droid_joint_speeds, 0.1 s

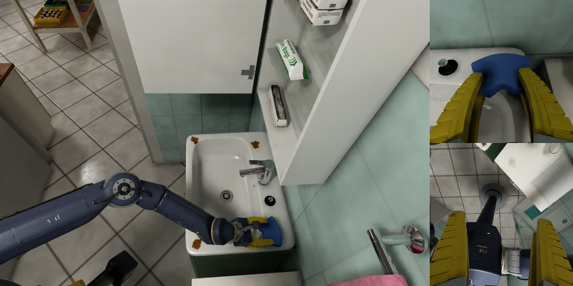R joints 127 28 -71 110 -98 140 -142, 351 -100 1421, 0 0 -100, 6 -100 0, 110. L joints 81 4 -124 60 19 -27 -70, 838 -72 866, 75 -39 -54, -47 -88 0, 60. Camera 488 -190 1851, 37 48 -79, 79 -61 0

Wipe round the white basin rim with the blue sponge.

[0.00, 0.01, 0.00, 0.00, 0.00, 0.00, 0.00, 0.00, -0.02, 0.57, 0.18, 0.94, -0.63, 0.01, -0.06, 0.47]
